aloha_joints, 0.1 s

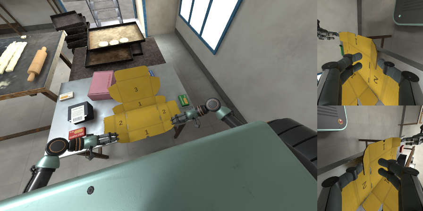R joints -24 40 117 87 -71 -81, 323 -184 61, 7 79 -61, 0 61 79, 31, tips 0 -24 146, 12 24 146, -12 24 147. L joints -24 40 117 86 -71 -81, 322 184 61, 8 -79 -61, 0 62 -79, 31, tips 0 24 145, 12 -24 147, -12 -24 146. Torso joints 731. Base. Camera 117 -19 676, 49 -14 -86, -28 -96 0
[-0.419, 0.695, 2.045, 1.506, -1.235, -1.414, 0.25, 0.000, 0.024, 0.145, 0.012, -0.024, 0.147, -0.012, -0.024, 0.146, -0.414, 0.695, 2.040, 1.511, -1.242, -1.419, 0.25, 0.000, -0.024, 0.146, 0.012, 0.024, 0.146, -0.012, 0.024, 0.147, 0.731, 0.000, 0.000, 0.000]

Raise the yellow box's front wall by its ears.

[-0.495, 0.731, 2.025, 1.541, -1.110, -1.486, 0.16, 0.000, 0.015, 0.142, 0.012, -0.017, 0.145, -0.012, -0.017, 0.144, -0.488, 0.730, 2.023, 1.541, -1.118, -1.486, 0.22, 0.000, -0.023, 0.146, 0.012, 0.022, 0.146, -0.012, 0.022, 0.147, 0.731, 0.000, 0.000, 0.000]
